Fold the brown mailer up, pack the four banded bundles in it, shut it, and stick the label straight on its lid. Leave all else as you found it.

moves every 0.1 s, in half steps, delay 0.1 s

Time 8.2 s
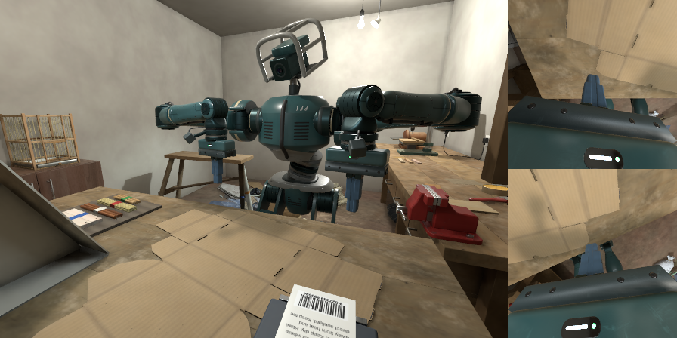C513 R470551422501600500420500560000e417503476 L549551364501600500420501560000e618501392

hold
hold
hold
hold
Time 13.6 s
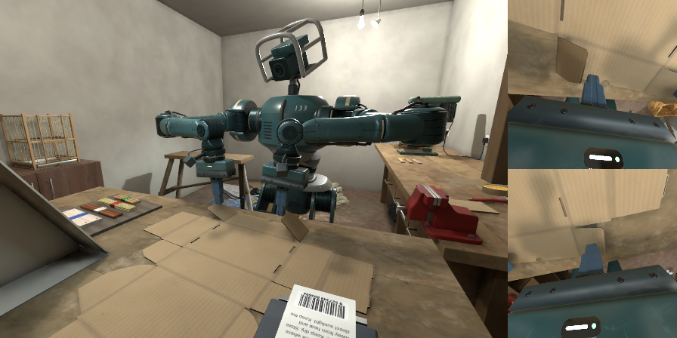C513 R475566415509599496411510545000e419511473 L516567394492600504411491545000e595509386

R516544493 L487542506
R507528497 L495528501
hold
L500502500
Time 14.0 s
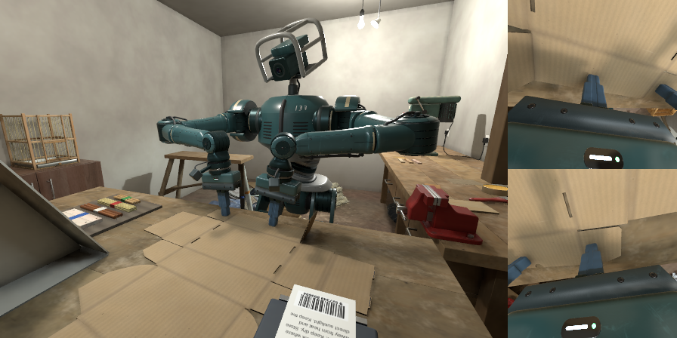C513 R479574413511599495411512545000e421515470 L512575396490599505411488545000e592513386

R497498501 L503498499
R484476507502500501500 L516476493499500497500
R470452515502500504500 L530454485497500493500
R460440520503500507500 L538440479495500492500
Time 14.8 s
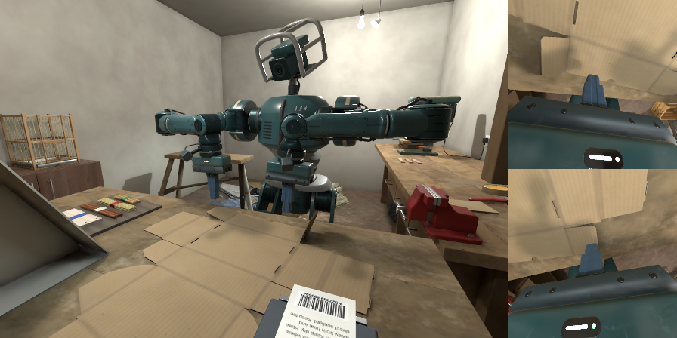C513 R468559418502600498411503545000e416506477 L523560390498600501411497545000e600504386

R414488465490500508500 L520488409486500503500e525488505
R407504444486500508500 L506504392486500508500
R412512433485500510500 L497510389484500507500
R421522425485500510500 L485520393484500507500
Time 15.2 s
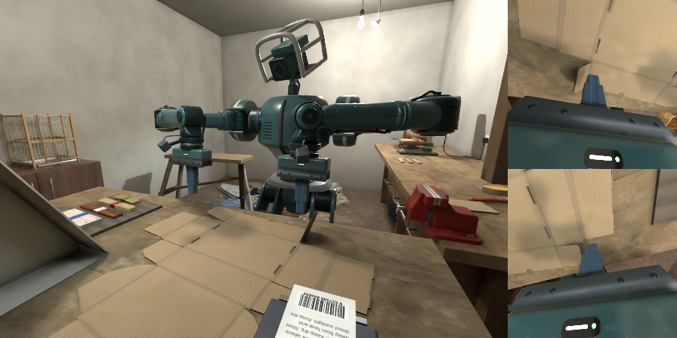C513 R450557411496600492411501545000e415506481 L527558372496600492411500545000e603504387

R430532418485500510500 L474528396483500509500
R437536415483500509500 L469536400483500509500
R439538415483500509500 L466536401483500509500
R439538415483500509500 L465538400483502509500
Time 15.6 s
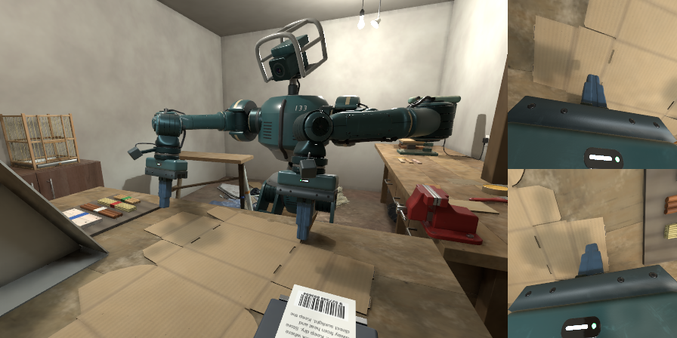C513 R436563394491598481411500545000e418509475 L522564350491598481411500545000e596508386

R445538420485500510500 L465536407483502509500
R465524449490500505500 L478524440
R487510478
hold
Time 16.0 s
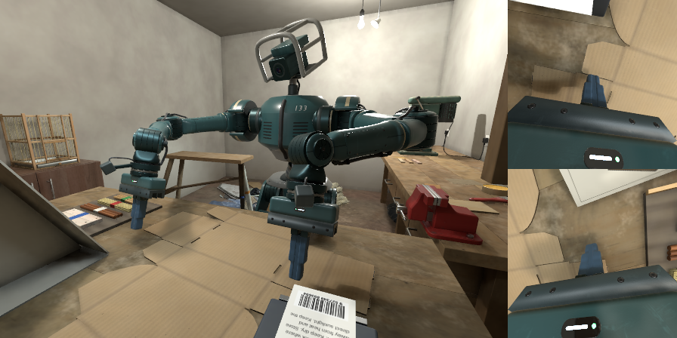C513 R426569381486595473411500545000e421512470 L517570334487595473411501546000e590511385

hold
hold
hold
R502500501
hold
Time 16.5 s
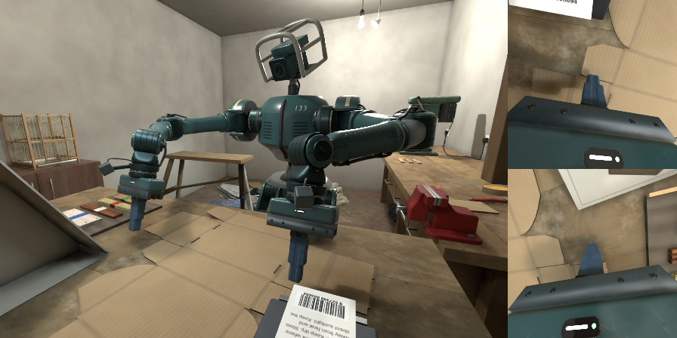C513 R426569381486595473411500545000e421513470 L517569335487595473411501546000e590511385

hold
hold
R528492526505502496500 L516490528504500498500
R558484556510502495500e484484523 L533480557510502495500
R574484575514504492500e482480526 L545482576514504492500
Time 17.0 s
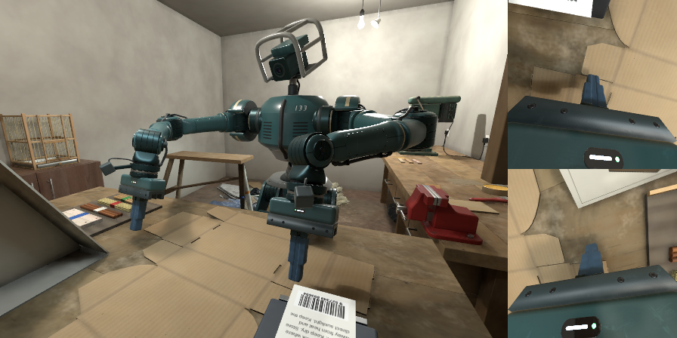C513 R430568384488596475411501546000e419511472 L519568338488596474411501546000e594509386

R575494577517504491500 L548494583518504490500
R577500579518504490500 L550502588521504489500
R578498580518504490500 L551500589520504491500e549490508
R579498582518504490500 L551500589518504490500e546490509
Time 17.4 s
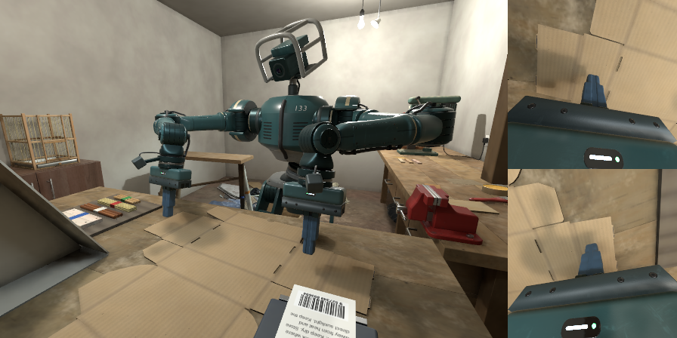C513 R446566400493599486412501548000e417509477 L529567355493599486413501549000e604508387

R578502580517504491500 L551506586518504490500e540496510
R572516574517504491500 L543526572517504491500
R561530562514504492500 L533544555513504494500
R538538537 L516546531508502495500
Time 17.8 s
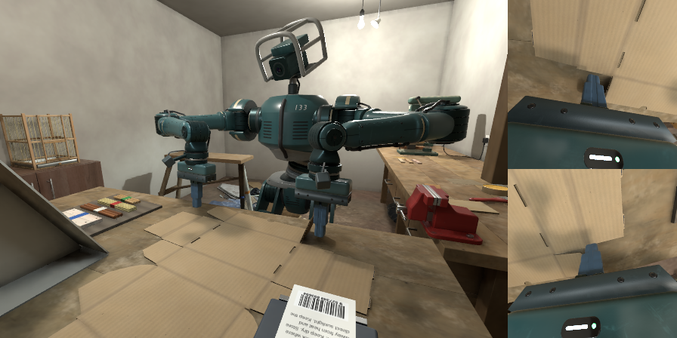C513 R461568416498600497414500551000e416511478 L538570371499600497414500551000e612509389

R515534514 L503534514
R504522500501500498500 L490518508
R505508496 L482508510
R507502497 L478502513
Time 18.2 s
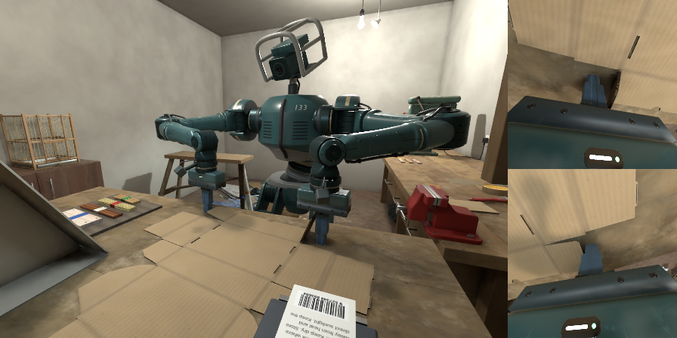C513 R464574419500600500414500551000e417513477 L538576375500600499414501552000e610511389

R507500497 L477502514
R505500496 L477502514
R505500496 L477502514
R505500496 L485502510
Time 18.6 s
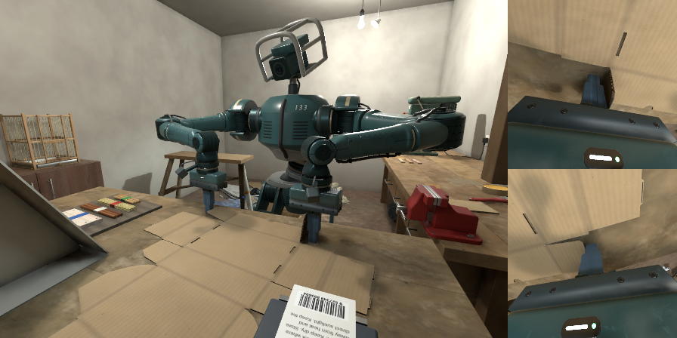C513 R466574418500600500414500551000e417513476 L534576377500600499414501552000e606511388

R507502497
R508502495
R508500495
R509488493
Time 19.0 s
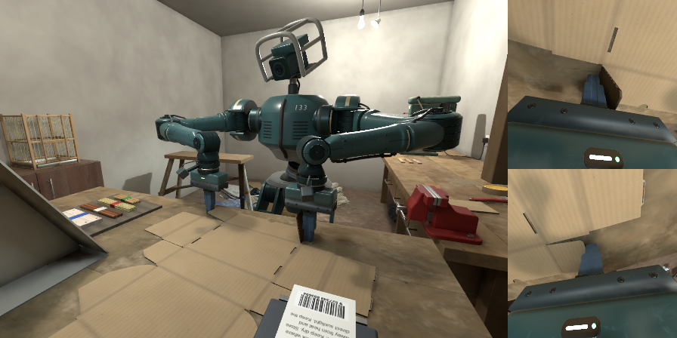C513 R466574418500600500414500551000e418513475 L533576378501600499414501552000e606511388

R511476493
R513470489
R517468487
R524468484
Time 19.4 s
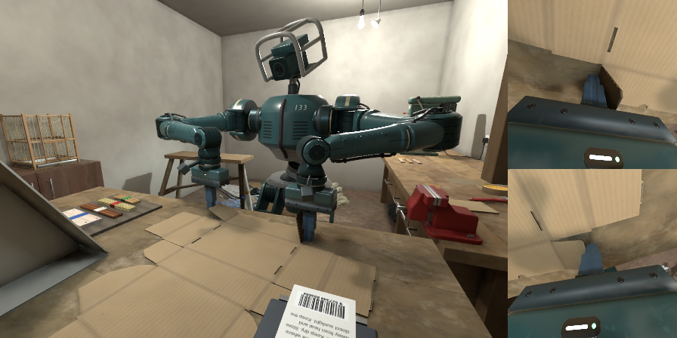C513 R468569417500600501414500551000e419511473 L533576378501600499414501551000e606511388

R529468478
R536472475
R540480473 L497498501502500501500
R541492474498500496500 L493480503503500502500
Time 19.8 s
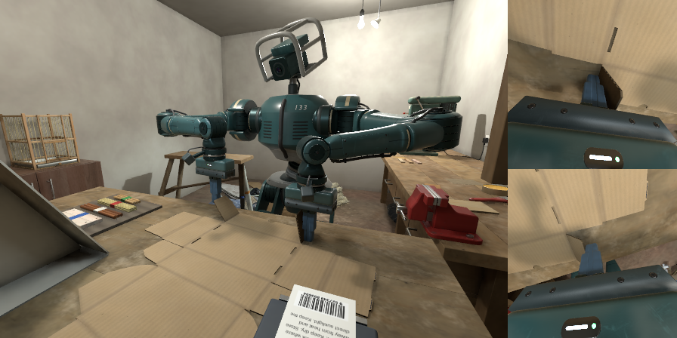C513 R474563413500600500414500551000e423508467 L533576378501600499414501551000e606511388

R540498475495500492500 L491460504502500504500
R538506479495500492500 L490446505503500507500
R537510478495500492500 L489450507503500507500
R537518478493500491500 L477472514505500510500
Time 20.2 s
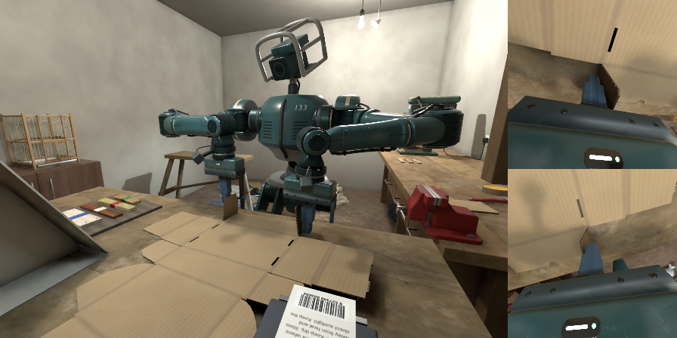C513 R482563408504600498414505551000e427510463 L531568379498600502414497551000e606508388

R533522480493500491500 L465498519505500510500
R529528482495500492500 L463520522507500509500
R525532485 L467534520505500508500e481512496
R519538488499500497500 L477542514
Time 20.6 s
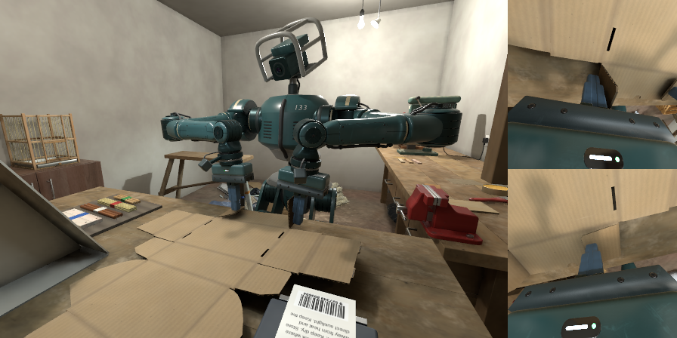C513 R489568404510599494415511551000e430514460 L524568383491599505415490551000e603510387

R513538494 L487542506
R507526497498500499500 L493530503
hold
hold
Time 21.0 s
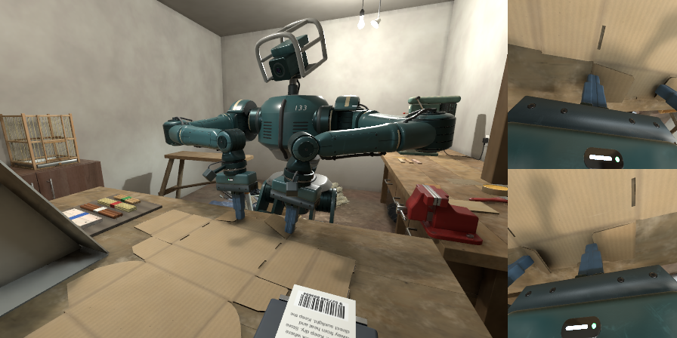C513 R491572403510599493415512551000e431516459 L521574385489599505415488551000e601512387

R500512500 L507502497
R489492507502500501500 L518480490500500496500
R474468517504500505500 L532456482497500493500
R461448523505500508500 L540440475493500491500
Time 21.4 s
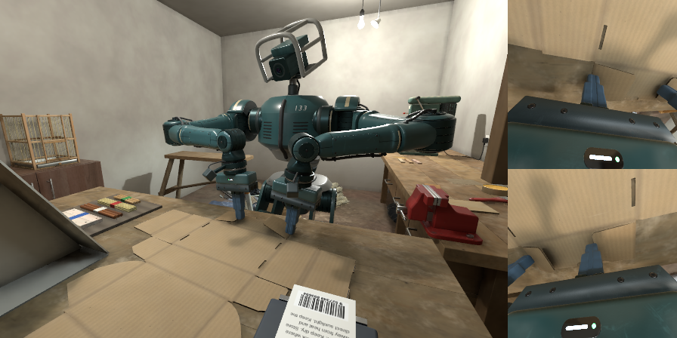C513 R489571404509599495415511551000e429514460 L524572383491599506415489551000e604510387

R456442527505500508500 L543440475495500490500
R453446528505500510500 L545448471494500487500
R447454522506500513500 L545454464493500489500
R429470497500500512500 L533470438489500496500
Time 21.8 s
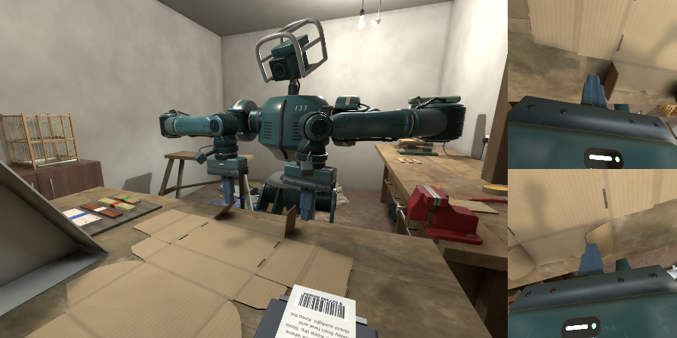C513 R480559410503600498414503551000e425507465 L533560378498600501414498551000e608505388

R411488470492500509500 L516486407486500503500
R402502450488500509500e480494525 L499502392486500508500
R408510440485500510500e488498516 L489510391485500510500
R417522432485500510500e498502503 L478522393483500509500
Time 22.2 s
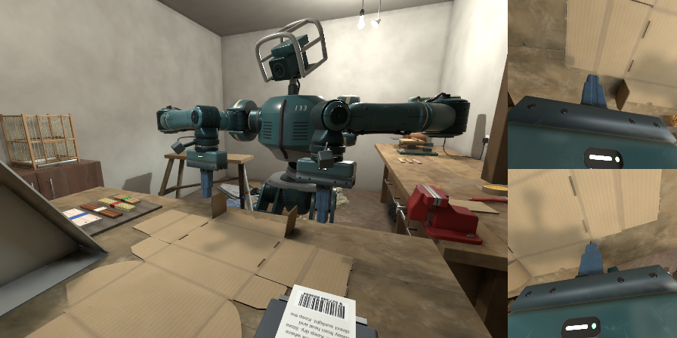C513 R464557404497600494414500551000e422506469 L536557362496600493414500551000e609504389

R423532426485500510500 L468532397483500509500
R429534420485500510500 L460536399485502510500
R432536419484500511500 L457536400485500510500
R434540419484500511500 L456538402483500509500
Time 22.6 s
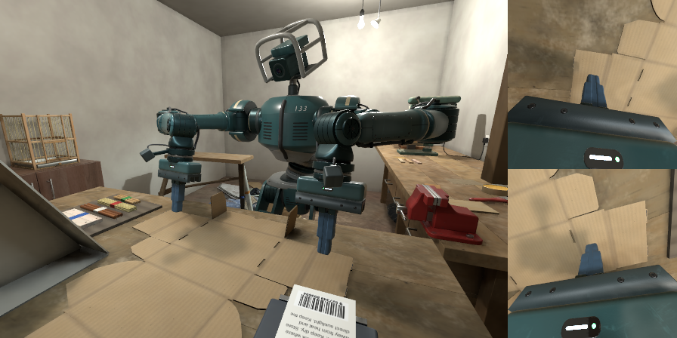C513 R446563387490598482414500551000e424509466 L529564338489598482414500552000e597509386

R440538425485500510500 L458534410483500509500
R462524451 L474522442489500507500
R486508480 L488508477
hold
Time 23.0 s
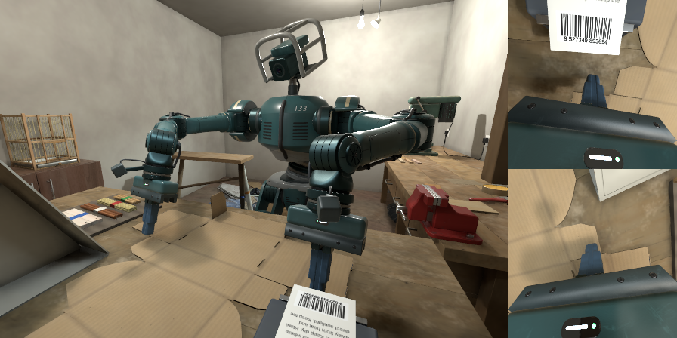C513 R436569375485596475414500552000e427512462 L523569323485595474414500551000e588512385

R503500499497500501500
hold
hold
R484500507500498500500 L486500512
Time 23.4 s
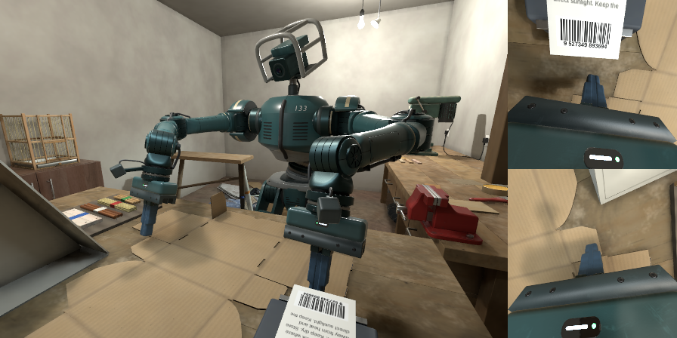C513 R436569375484595473414500552000e427512462 L522569323484595473414500551000e588512385

R467500513500496500500 L472502523500498500500
R459504515500496500500 L465504528500496500500
R466508514500496500500 L469508524
R481516508 L479516515500498500500e490498501
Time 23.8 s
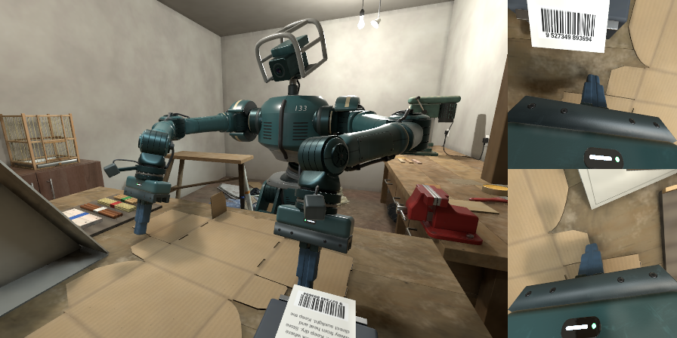C513 R430569377485595473413500550000e424512466 L517570327485595473413500550000e586512385

R493522503 L489522507
R503526499 L495524501
R504522498 L496522502
R510514495 L489514507
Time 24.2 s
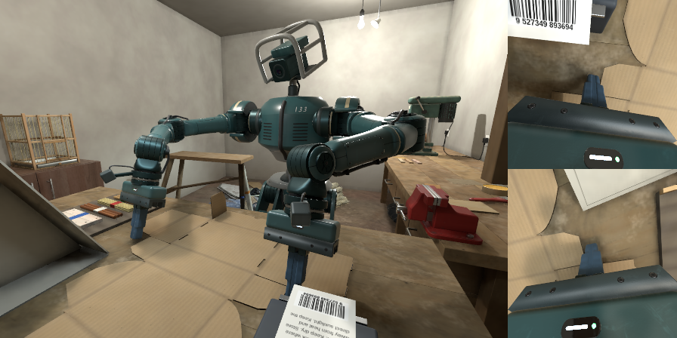C513 R429574377485595473413500549000e424514466 L515574328485595473413500549000e584513385

R515508490 L483504509
R519508488 L483502509
R518506490 L488502504
R514504492 L493500503
